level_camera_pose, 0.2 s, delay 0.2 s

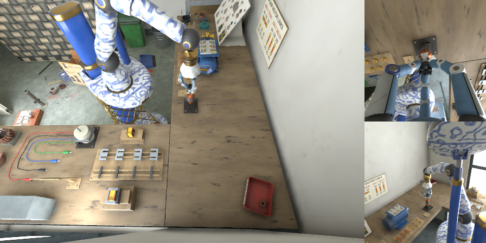R 7 644 587, 0 100 1, -66 0 -75, 23, tips 0 -19 146, 18 9 146, -18 9 146. Base. Camera 812, -5 86 51, 100 5 0
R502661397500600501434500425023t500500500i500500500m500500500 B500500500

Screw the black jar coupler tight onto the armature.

R501661396500600500402500480008t500512495i483494491m516494493
